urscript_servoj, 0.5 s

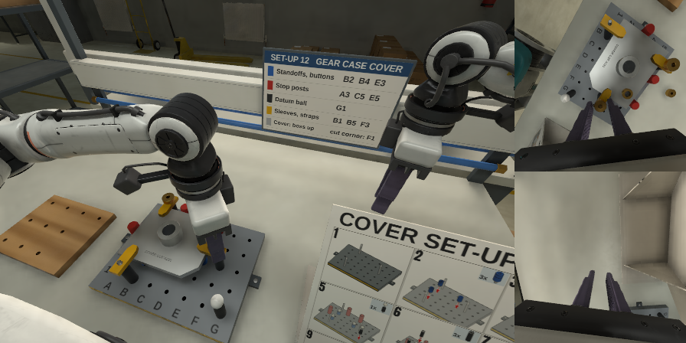R joints 106 22 -99 83 -75 89 -21, 502 -89 169, 0 0 -100, -99 16 0, 27. L joints 79 53 -74 133 90 -100 -146, 326 188 110, 0 0 -100, 71 71 0, 35. Torso joints 377. Base. Camera 148 31 502, 69 27 -67, 37 -93 0
servoj([1.8463, 0.3813, -1.7265, 1.4505, -1.3141, 1.5538, -0.3626]) # right
rq_move(201) # right
servoj([1.3815, 0.9177, -1.2950, 2.3204, 1.5691, -1.7366, -2.5432]) # left
rq_move(186) # left
set_torso([0.377])
set_base([0.000, 0.000, 0.0000])

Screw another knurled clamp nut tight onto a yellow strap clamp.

servoj([1.8524, 0.3804, -1.7236, 1.4473, -1.3091, 1.5603, -0.3640]) # right
servoj([1.4168, 0.9179, -1.3168, 2.3193, 1.5879, -1.7302, -1.3530]) # left
set_torso([0.373])
set_base([0.000, 0.000, 0.0003])
